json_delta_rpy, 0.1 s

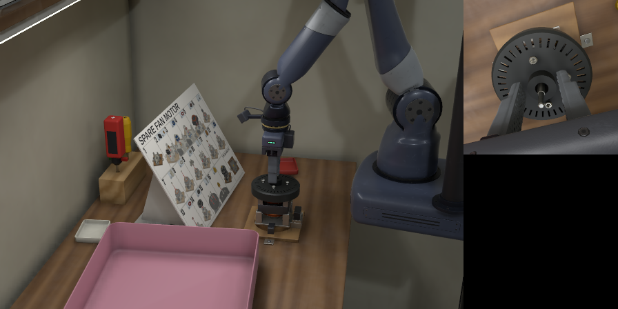R 365 112 144, 0 1 -100, 14 -99 -1, 38. Base. Camera -75 1651 912, 31 -86 -41, -94 -34 0

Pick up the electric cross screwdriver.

{"arm": {"position": {"x": 0.5, "y": -0.1, "z": 18.2}, "grip": 0.56}}
